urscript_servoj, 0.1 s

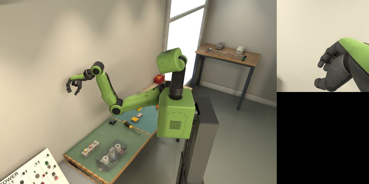R joints 61 0 103 -111 19, 646 -142 542, 30 20 -93, 93 -26 25, 26, tips 15 26 125, 24 67 125, 6 67 125, -10 41 66. Torso joints 874. Base. Camera 173 890 1219, 6 -84 -53, -100 -8 2
servoj([1.0682, -0.0059, 1.8002, -1.9353, 0.3342])
rq_move(187)
set_thumb([0.015, 0.026, 0.125])
set_index([0.024, 0.067, 0.125])
set_middle([0.006, 0.067, 0.125])
set_ring([-0.010, 0.041, 0.066])
set_torso([0.874])
set_base([0.000, 0.000, 0.0000])

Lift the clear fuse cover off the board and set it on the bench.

servoj([0.9058, -0.0041, 1.9631, -1.9271, 0.3652])
set_thumb([0.015, 0.026, 0.124])
set_base([0.000, 0.000, -0.0002])
